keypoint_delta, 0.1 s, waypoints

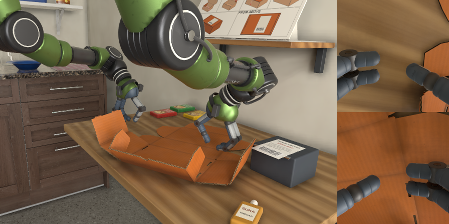R 137 299 749, -12 99 10, 78 16 -61, 28, tips 0 -23 130, 12 22 130, -12 22 130. L -124 297 953, 12 99 -10, 78 -16 -61, 28, tips 0 23 129, 12 -22 130, -12 -22 130. Base. Camera 1135, 1 26 97, 100 -3 0

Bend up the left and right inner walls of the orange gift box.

R499499508495500502502502497t500500500i500500501m500499500 L493493488520493508526498500t500499500i500500500m500500500 B501500500
